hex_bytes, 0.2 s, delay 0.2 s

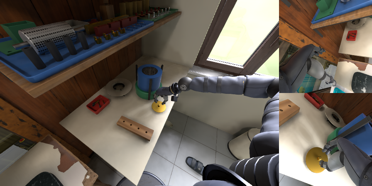R 138 534 436, 0 100 0, -85 0 52, 28, tips 15 25 124, 24 69 125, 6 68 126, -10 40 66, -22 39 60. L -446 161 69, 0 100 0, 23 0 -97, 96, tips 15 12 123, 21 -106 124, 4 -106 125, -13 -107 122, -28 -104 102. Base. Head -13 46. Camera 593, 0 72 70, 100 0 0

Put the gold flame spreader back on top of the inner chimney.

801800836800800800B43800800800800800800800800800800800800800800800800800800800800800000800800800800800800800800800800800800800800800800800800800800
